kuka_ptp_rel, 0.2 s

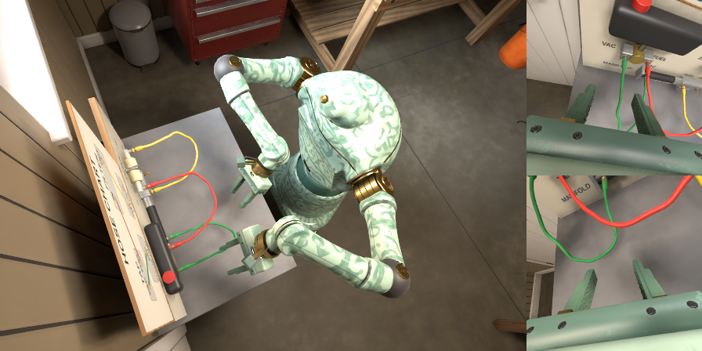R joints 131 10 -99 116 -144 89 90, 525 66 121, 66 25 -71, 7 -96 -26, 55. L joints 148 52 -106 102 -114 80 28, 644 248 260, 68 -12 -73, -6 -99 10, 55. Torso joints 154. Base. Camera 706 325 1134, -27 -27 -93, -89 43 13

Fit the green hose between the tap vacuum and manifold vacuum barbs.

R: PTP_REL {A1 1.88, A2 -0.98, A3 0.37, A4 3.13, A5 0.68, A6 2.75, A7 0.39}
L: PTP_REL {A1 2.46, A2 1.53, A3 0.26, A4 0.61, A5 1.21, A6 2.88, A7 -3.51}
